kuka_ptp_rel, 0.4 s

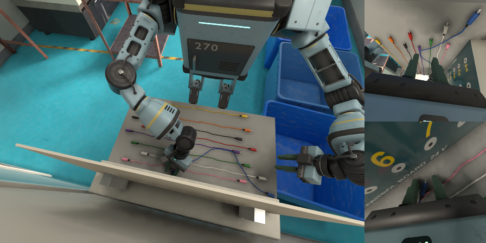R joints 96 15 -114 83 -132 72 -71, 577 -112 17, 52 -24 -82, -42 -91 1, 32. L joints 58 47 -32 86 -86 100 -75, 476 294 133, -13 -56 -82, 98 -22 0, 30. Torso joints 491. Base. Camera 675 -15 765, -42 -12 -90, -21 98 -3

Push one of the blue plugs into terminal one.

R: PTP_REL {A1 -0.35, A2 -0.20, A3 -0.16, A4 -0.48, A5 -0.23, A6 -0.31, A7 0.07}
L: PTP_REL {A1 0.10, A2 -0.07, A3 -0.03, A4 -0.14, A5 -0.03, A6 0.05, A7 -0.05}
